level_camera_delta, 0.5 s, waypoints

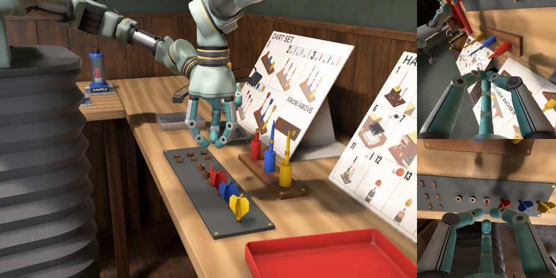R 6 276 803, -1 100 1, -17 1 -99, 15, tips 0 -15 147, 13 8 146, -13 8 147. L 57 256 1003, 57 38 -73, -23 93 30, 0, tips 0 7 147, 7 -3 147, -7 -4 147. Base. Camera 1164, 0 32 95, 100 1 0

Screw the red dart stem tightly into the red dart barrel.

R498530499500430499501t500500500i500500500m500500500 L500500500t500496497i495503497m504502498 B500500500
